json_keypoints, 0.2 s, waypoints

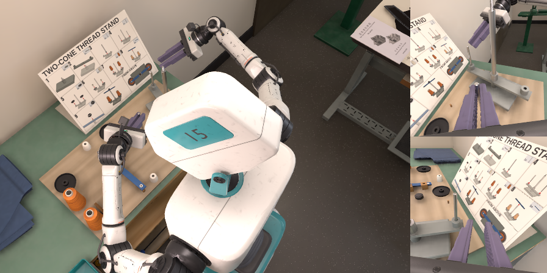R 593 -427 147, 56 63 -54, 75 -66 1, 24. L 486 -156 195, 29 -80 -53, -94 -35 0, 7. Base. Camera -78 318 1334, 25 -41 -88, -84 -54 1
{"right": {"points": [525.9, -502.3, 212.2, 576.1, -412.3, 146.9, 609.0, -441.1, 147.1]}, "left": {"points": [450.7, -60.0, 257.8, 473.5, -160.3, 194.7, 498.5, -151.1, 194.6]}, "base": [0.0, 0.0, 0.000]}

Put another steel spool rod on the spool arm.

{"right": {"points": [525.7, -502.3, 212.3, 576.0, -412.4, 147.0, 608.8, -441.1, 147.3]}, "left": {"points": [420.0, -94.8, 267.6, 443.6, -194.5, 204.5, 462.6, -188.0, 204.5]}, "base": [0.2, 0.1, 0.000]}
